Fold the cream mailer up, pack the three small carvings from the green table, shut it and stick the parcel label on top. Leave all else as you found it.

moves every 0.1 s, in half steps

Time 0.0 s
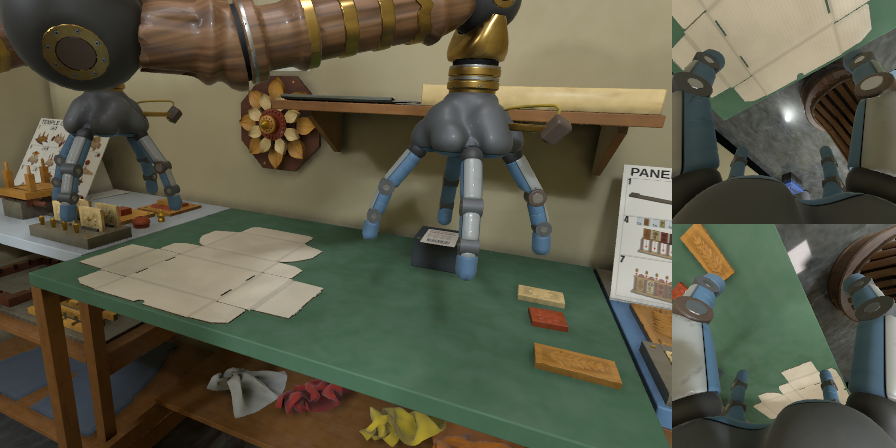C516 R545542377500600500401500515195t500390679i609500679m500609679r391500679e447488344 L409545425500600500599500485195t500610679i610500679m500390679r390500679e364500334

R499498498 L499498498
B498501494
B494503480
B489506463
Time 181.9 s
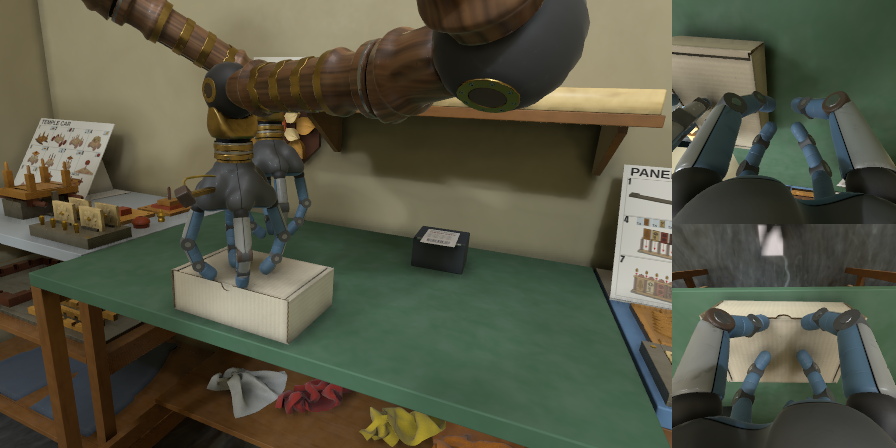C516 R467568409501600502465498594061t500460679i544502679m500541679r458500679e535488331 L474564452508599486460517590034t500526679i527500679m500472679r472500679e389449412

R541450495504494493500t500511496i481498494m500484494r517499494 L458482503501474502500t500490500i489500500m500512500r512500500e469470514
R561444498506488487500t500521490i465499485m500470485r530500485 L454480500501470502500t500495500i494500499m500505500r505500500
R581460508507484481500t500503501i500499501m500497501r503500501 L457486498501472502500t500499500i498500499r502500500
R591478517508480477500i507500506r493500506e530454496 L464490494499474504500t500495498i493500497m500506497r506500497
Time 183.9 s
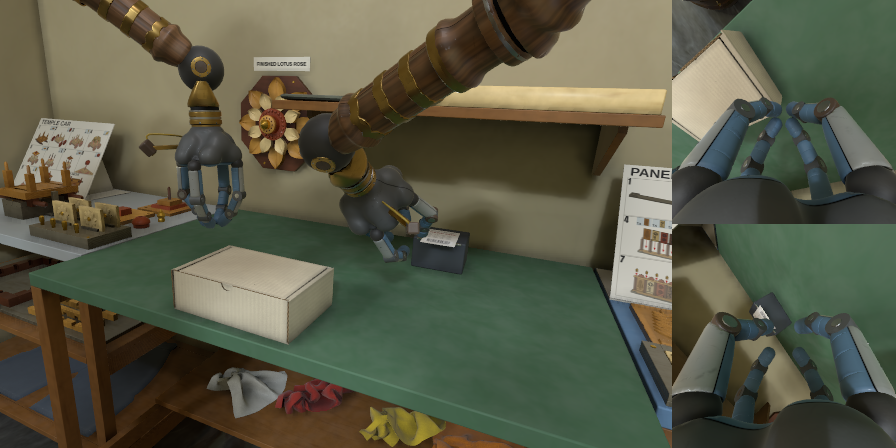C516 R540559436553561559415533542047t500466679i534500678m500533679r467500679e556461323 L444559447505600497401506516016t500518679i517500678m500482679r483500679e360430417

R528516527509476474500 L482500489501474502500e487510501
R528516527511476474500 L482500491501474502500
R530516525511476476500 L482500489501476502500
R530516525511476476500e491536495 L482500491501476504500
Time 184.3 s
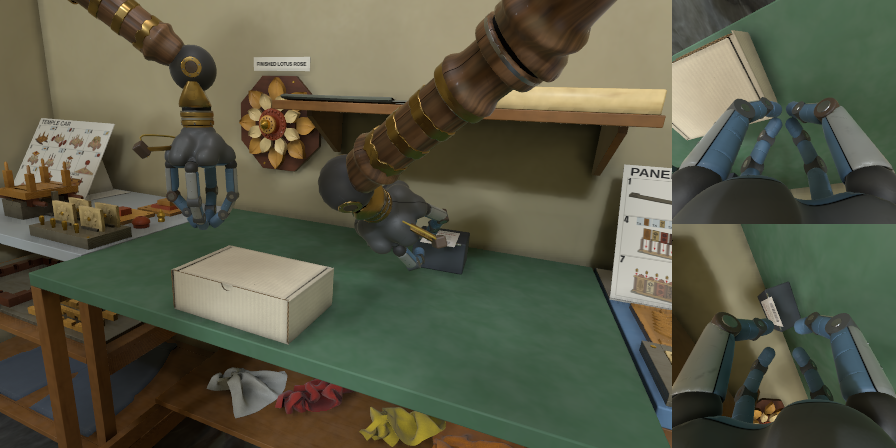C516 R546562443551546573416546529047t500466679i534500678m500533679r466500679e555464323 L440559445504600499400504496016t500518679i517500678m500482679r483500679e357429417

R530514525511476476500e494550484 L482498489499474504500e492510500
R530516525509476476500e494558476 L484498489499474502500e483522501
R532516526509476474500e491562474 L482500491501474502500e485518500
R530516525511476474500e486562475 L480500490501474504500e496504499
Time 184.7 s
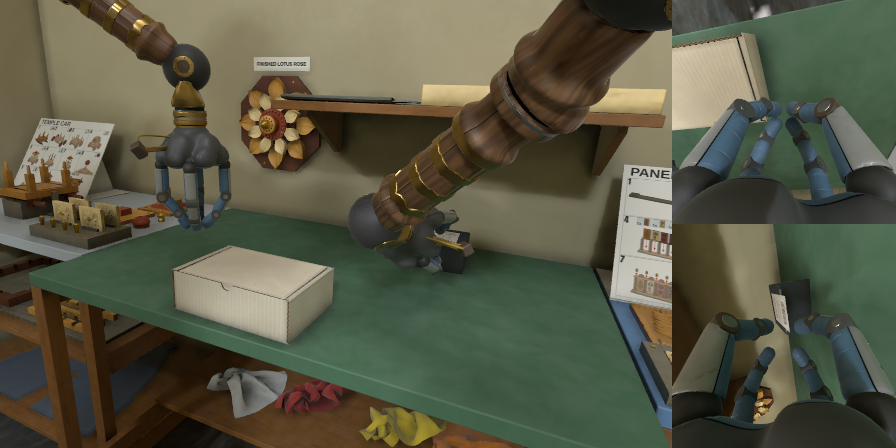C516 R552565449545533583422559520047t500466679i534500678m500533679r466500679e554474318 L437559444502600499402502479016t500518679i517500678m500482679r483500679e354429417

R531516523511476476500e486560477 L482500491501474502500
R529514523510478478500e482558483 L486500490501478502500
R517508513506486487500e486538492 L490498493499486502500
R504502501503496497500
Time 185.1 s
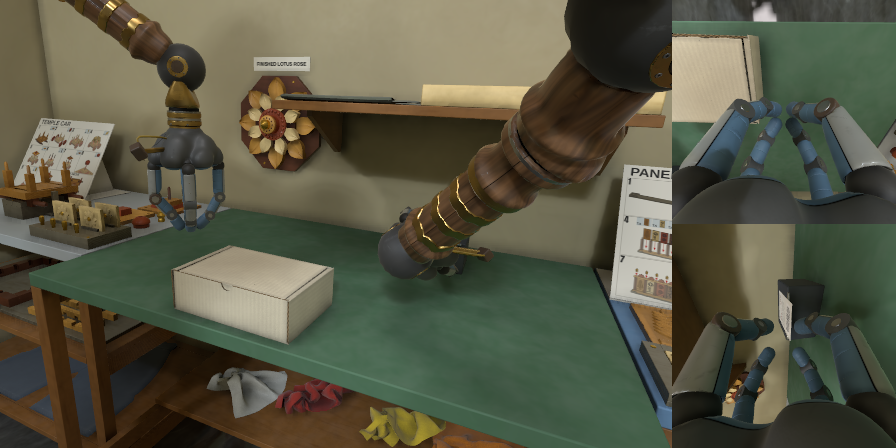C516 R558568454536521591429569512047t500466679i534500678m500533679r466500679e552484314 L434559442500600500407500463016t500518679i517500678m500482679r483500679e353428417

hold
hold
hold
hold
R506508510
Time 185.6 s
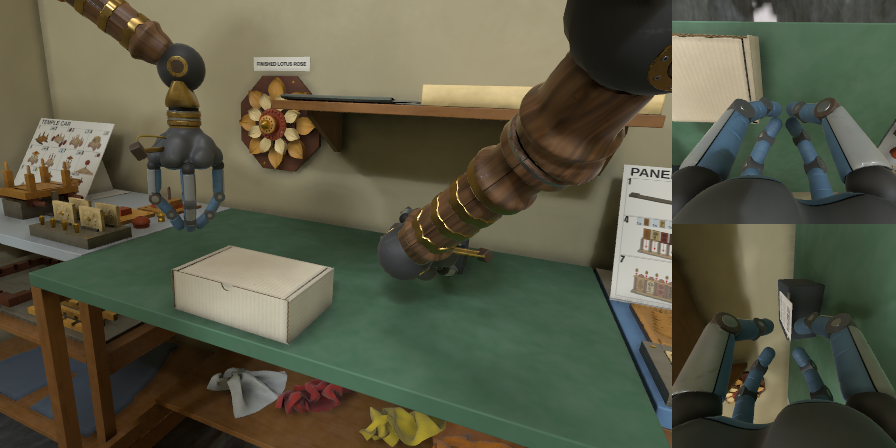C516 R558568454537521591429569513047t500466679i534500678m500533679r466500679e552484314 L434559442500600500407500463016t500518679i517500678m500482679r483500679e353428417

R512518524
R514522531
R512518530
R513510527
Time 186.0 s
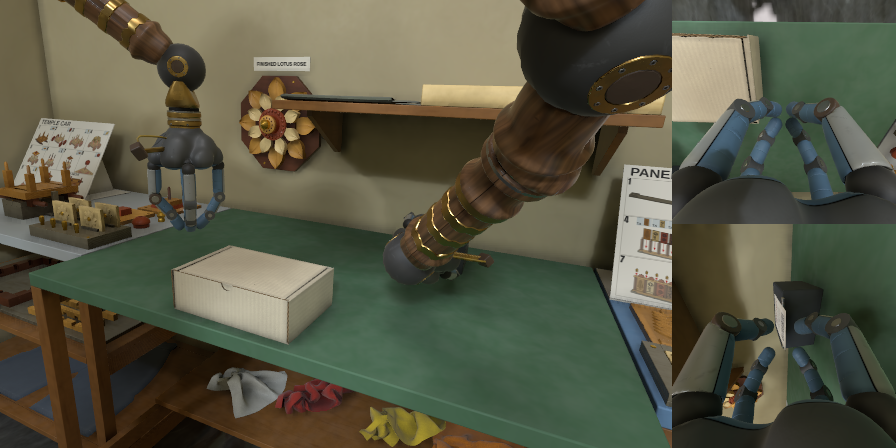C516 R561572461537521591429569513047t500466679i534500678m500533679r466500679e546488319 L434559442500600500407500463016t500518679i517500678m500482679r483500679e353428417

R510504524
R508500523
R509498521500500500500
R505498512
